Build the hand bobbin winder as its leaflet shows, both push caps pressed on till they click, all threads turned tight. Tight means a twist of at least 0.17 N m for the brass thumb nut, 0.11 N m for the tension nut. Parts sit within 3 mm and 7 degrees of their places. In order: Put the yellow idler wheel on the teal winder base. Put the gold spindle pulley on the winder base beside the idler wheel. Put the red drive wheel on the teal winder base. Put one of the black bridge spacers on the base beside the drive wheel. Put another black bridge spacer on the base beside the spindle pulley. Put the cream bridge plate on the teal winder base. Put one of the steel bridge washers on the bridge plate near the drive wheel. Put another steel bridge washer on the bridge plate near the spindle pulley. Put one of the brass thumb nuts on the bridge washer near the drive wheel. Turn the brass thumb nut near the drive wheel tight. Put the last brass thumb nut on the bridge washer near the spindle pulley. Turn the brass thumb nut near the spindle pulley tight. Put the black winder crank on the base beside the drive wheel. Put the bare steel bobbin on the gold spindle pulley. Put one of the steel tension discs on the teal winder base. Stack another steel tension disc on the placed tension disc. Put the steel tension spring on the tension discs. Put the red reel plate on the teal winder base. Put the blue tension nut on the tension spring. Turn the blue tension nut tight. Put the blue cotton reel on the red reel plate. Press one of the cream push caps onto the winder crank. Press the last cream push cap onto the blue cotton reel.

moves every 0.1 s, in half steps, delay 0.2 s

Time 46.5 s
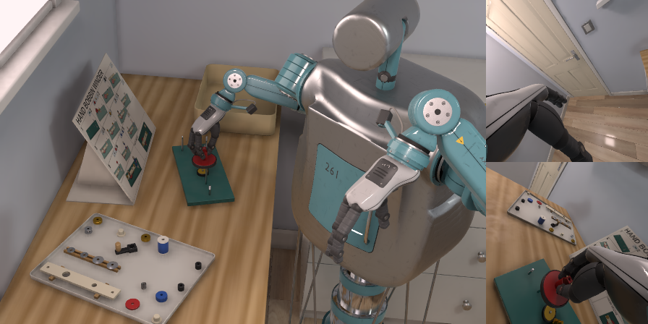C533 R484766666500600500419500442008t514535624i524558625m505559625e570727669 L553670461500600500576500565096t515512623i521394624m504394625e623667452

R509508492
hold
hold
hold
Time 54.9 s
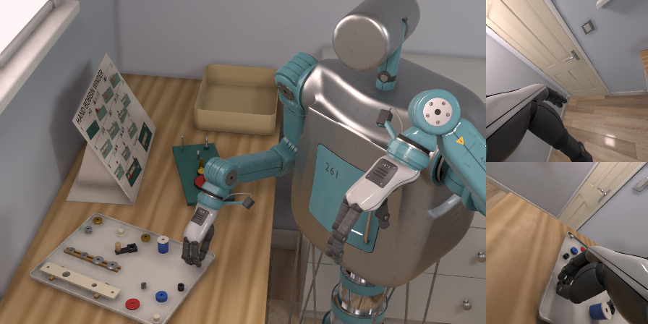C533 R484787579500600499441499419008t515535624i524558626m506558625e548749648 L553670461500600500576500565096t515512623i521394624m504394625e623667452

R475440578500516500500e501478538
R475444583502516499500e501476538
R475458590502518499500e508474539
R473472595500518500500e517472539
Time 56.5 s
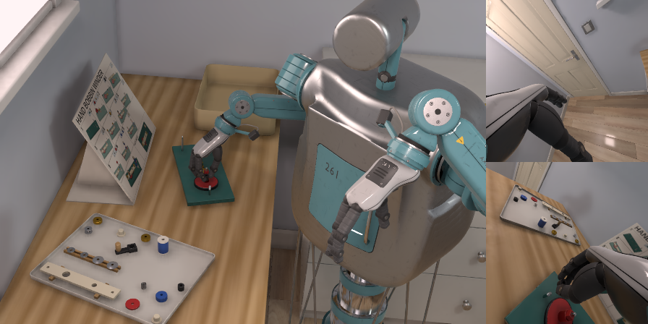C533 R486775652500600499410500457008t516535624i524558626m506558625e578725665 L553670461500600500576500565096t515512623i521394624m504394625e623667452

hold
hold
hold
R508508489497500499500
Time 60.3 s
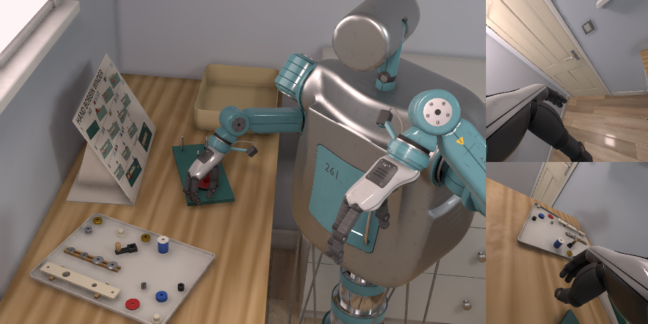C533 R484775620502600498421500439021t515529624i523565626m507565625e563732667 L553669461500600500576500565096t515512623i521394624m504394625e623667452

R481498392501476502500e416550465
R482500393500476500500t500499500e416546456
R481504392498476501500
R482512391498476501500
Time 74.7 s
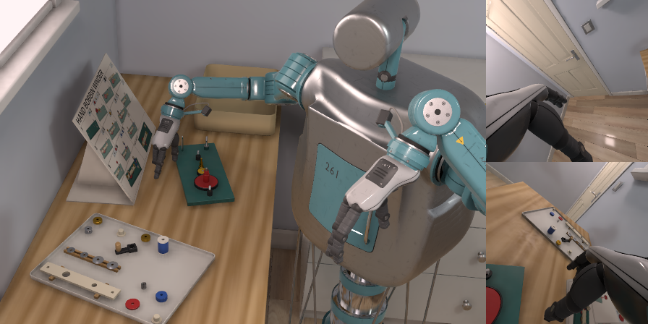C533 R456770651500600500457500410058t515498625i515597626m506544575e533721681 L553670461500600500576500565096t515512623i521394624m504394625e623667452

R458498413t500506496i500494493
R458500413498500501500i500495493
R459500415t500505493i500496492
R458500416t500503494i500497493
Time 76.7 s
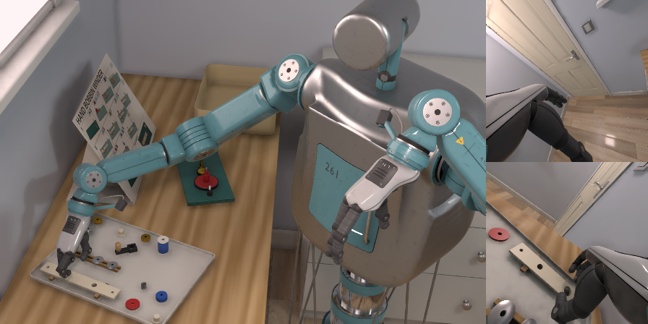C533 R412786561501600500459501409028t515517608i516576608m506544573e480726618 L553670461500600500576500565096t515512623i521394624m504394625e623666452

R502502499i500501500m500500501
hold
hold
R510512497
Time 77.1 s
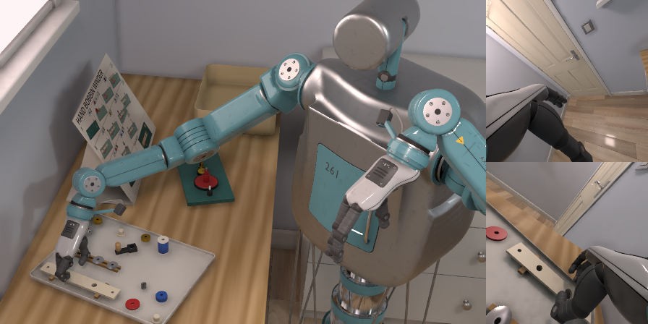C533 R411787560500600500459500409026t516518607i516575607m506544574e480726617 L553670461500600500576500565096t515512623i521394624m504394625e623666452

R518526492
R515534494
R505532497
R502518499
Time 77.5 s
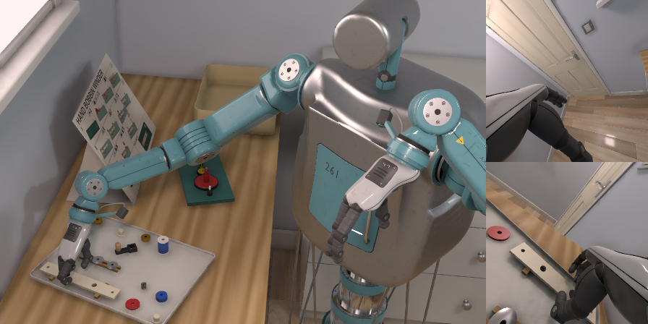C533 R413790559500600500459500409027t517518607i516576608m506544574e481727617 L553670461500600500576500565096t515512623i521394624m504394625e623667452

R502506499
hold
Rt500503499i500497500
Rt500505499i500495500
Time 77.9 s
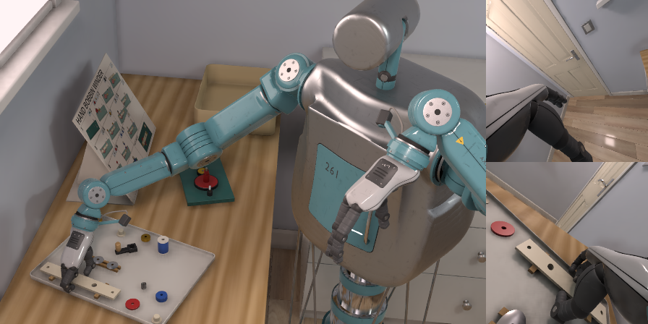C533 R414794559500600500459500409027t517518607i516576608m506544574e482728615 L553670461500600500576500565096t515512623i521394624m504394625e623667452

hold
Ri500495500
Ri500495500
Ri500495500
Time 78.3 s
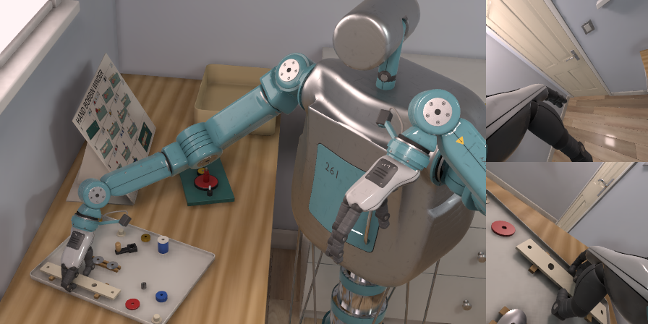C533 R414794559500600500459500409020t517522606i517571608m506544574e482728615 L553670461500600500576500565096t515512623i521394624m504394625e623667452

Rt500496500i501495500
Rt500502500i500498499m500500499
Rt501507498i501495497m500500497
Rt501512497i501493496
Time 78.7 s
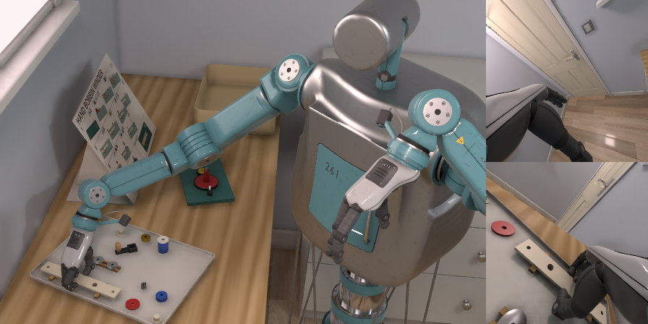C533 R414794559500600500459500409019t517521606i517566608m506544574e482728615 L553670461500600500576500565096t515512623i521394624m504394625e623667452

Rt501509497m500500497
Rt501510497i502490496m500500497
Rm500500497
Rm500500497
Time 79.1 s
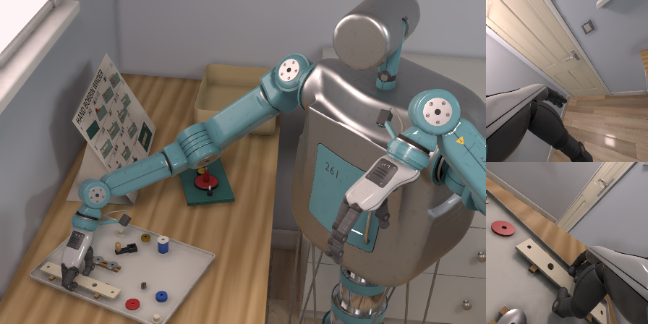C533 R414794559500600500459500409016t517525606i517567607m506544570e482728615 L553670461500600500576500565096t515512623i521394624m504394625e623667452

Rm500500497
hold
R500496500m500500497
R500488500
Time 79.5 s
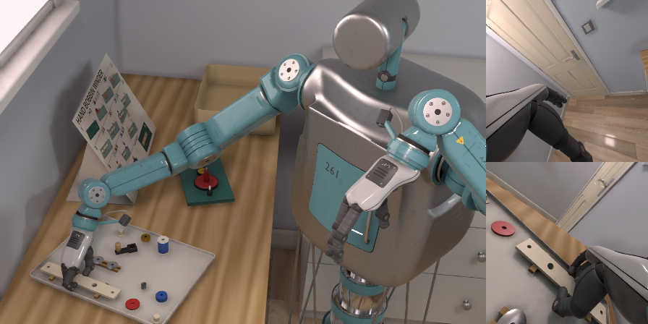C533 R414794559500600500459500409016t518525607i518567608m506544567e482728615 L553670461500600500576500565096t515512623i521394624m504394625e623667452

R500474504498498501500m500500497
R505456509500494500500
R514448524500486500500
R528454546500472500500m500501499
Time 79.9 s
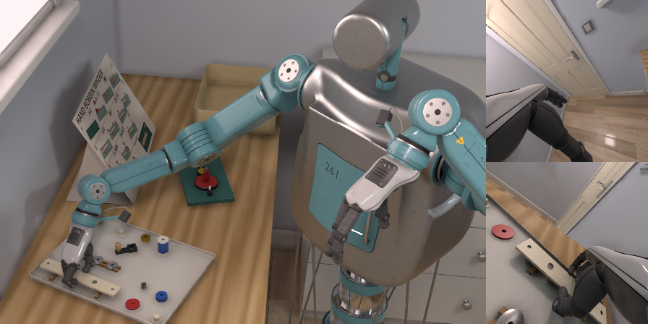C533 R415789560500600500460500408016t518525607i518567608m506544564e482728619 L553670461500600500576500565096t515512623i521394624m504394625e623667452

R538460564499464498500
R543460568499460498500
R544462570499460498500
R542462571499460498500
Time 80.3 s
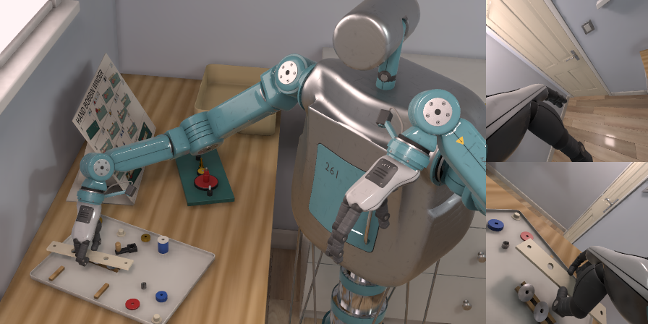C533 R422779571500600500482500402016t518525607i518567608m506545563e483727633 L553670461500600500576500565096t515512623i521394624m504394625e623667452

R542462571501460497500
R541464569502460499500
R541470569500460500500
R544476570499460498500
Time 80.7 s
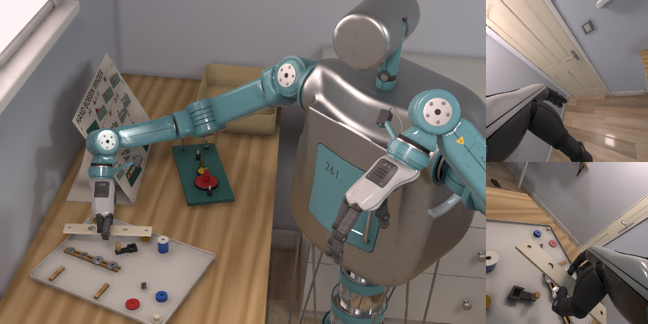C533 R429772584500600500507500400016t518525607i518567608m506545563e484724643 L553670461500600500576500565096t515512623i521394624m504394625e623667452

R544482570501462497500
R541488569501462497500
R540494567499460498500
R540498567499460498500
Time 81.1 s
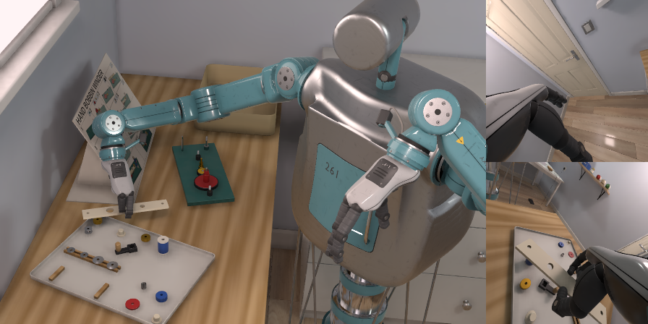C533 R438768598500600500535500406016t518525607i518567608m506545563e487720654 L553670461500600500576500565096t515512623i521394624m504394625e623667452

R541500569502460499500
R542502571502460499500
R543500568500462500500
R543500568500462500500
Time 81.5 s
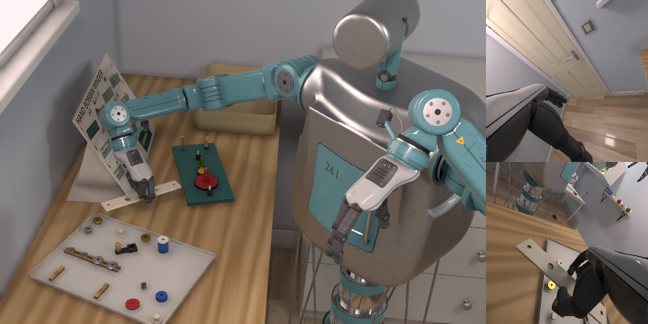C533 R448767614500600500563500422016t518525607i518567608m506545563e491714664 L553670461500600500576500565096t515512623i521394624m504394625e623667452

R541500569502462499500t499510496
R541500569501462497500
R541502569502460499500
R543504568502460499500e520468532
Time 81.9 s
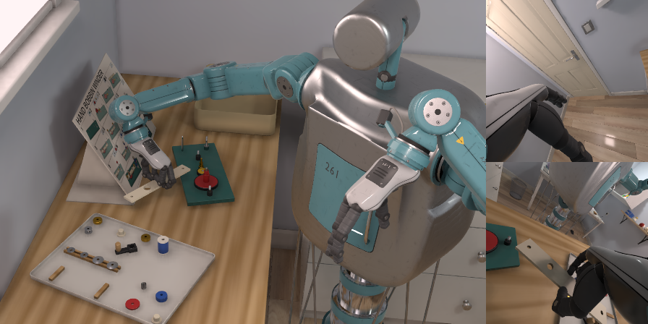C533 R457767629500600500582500443016t517525607i518567608m506545563e495709671 L553670461500600500576500565096t515512623i521394624m504394625e623667452

R543506568502462499500e520464532
R541506569500462500500e524468530
R541508569500462500500e529478527
R542510566502460499500
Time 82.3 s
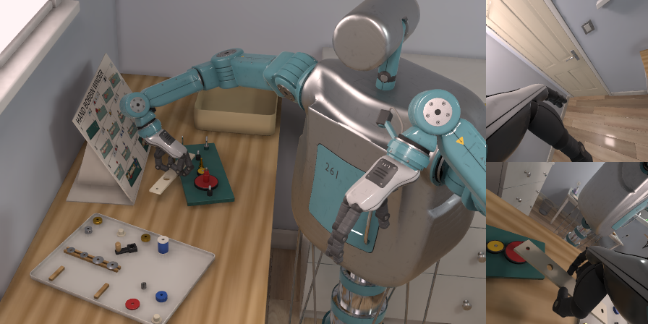C533 R464768641500600500594500465016t517525607i518567608m506545563e499704677 L553670461500600500576500565096t515512623i521394624m504394625e623667452

R542510566502460499500
R541510569502462499500
R543512568502462499500
R543512568502462499500
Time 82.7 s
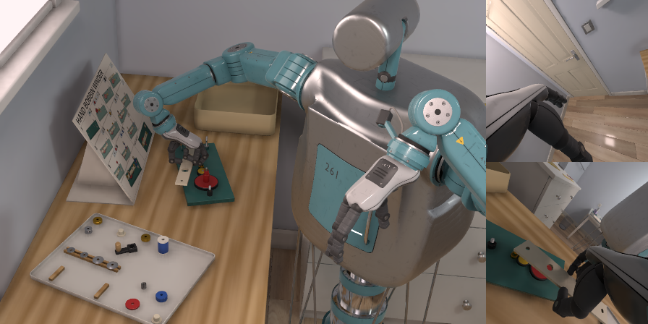C533 R473770656500600500600500493016t517525607i518567608m506545563e507702682 L553670461500600500576500565096t515512623i521394624m504394625e623667452

R537514562500466500500
R529520548500472500500
R519518530503482501500
R508508514503492501500
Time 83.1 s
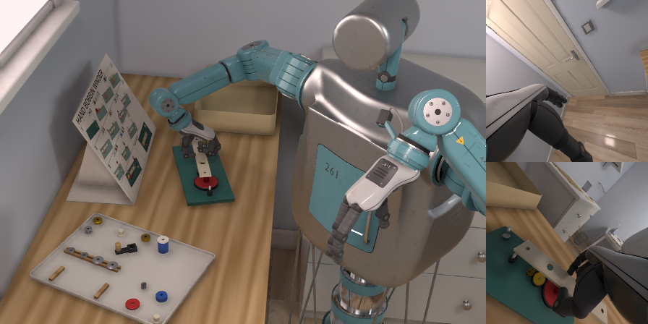C533 R482774670500600499598500521016t517525607i518567608m506545563e518702687 L553670461500600500576500565096t515512623i521394624m504394625e623667452

R502502503
hold
hold
R497510504501504502500
R497518506503506505500
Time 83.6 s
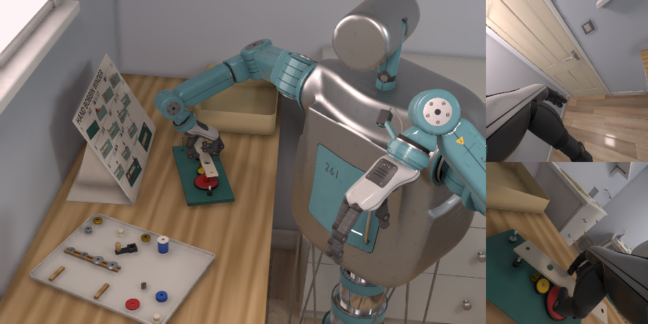C533 R483775672500600500597500524016t517525607i518567608m506545563e519702687 L553670461500600500576500565096t515512623i521394624m504394625e623667452

R500518504
R503514501501502502500
R502514499
R502516499
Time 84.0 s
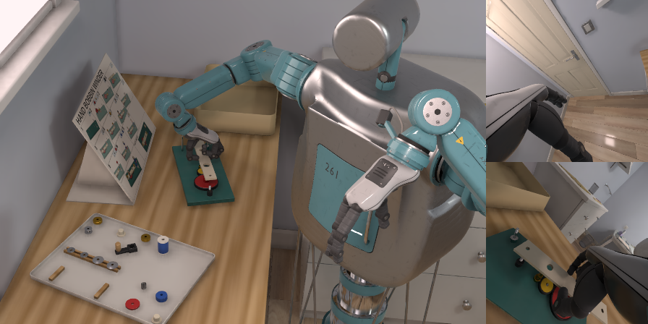C533 R483778673497600502598502522016t517525607i518567608m506545563e520703687 L553670461500600500576500565096t515512623i521394624m504394625e623667452

R500518500
R500518500
R500512500
hold
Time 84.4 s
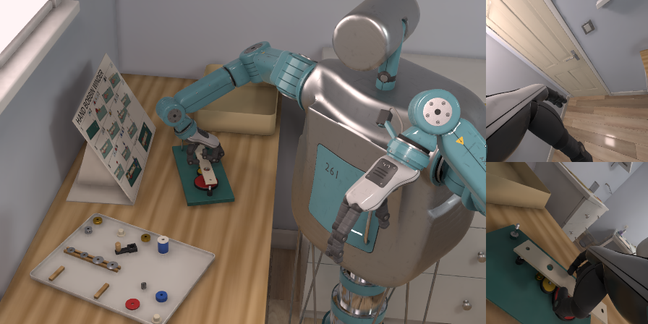C533 R483782673497600502598502521016t517525607i518567608m506545563e519704687 L553670461500600500576500565096t515512623i521394624m504394625e623667452

hold
hold
R500504500499500503500
R500508500
R500514500
